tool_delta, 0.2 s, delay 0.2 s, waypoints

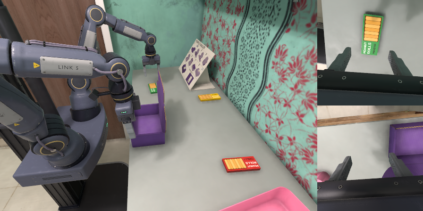R -110 397 437, 9 100 1, -11 0 99, 78. L -66 479 1047, 0 100 0, 98 0 22, 78. Base. Camera 1402, -3 58 81, 100 4 0

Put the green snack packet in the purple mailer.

R500499501 L502501502500501503500 B499500500
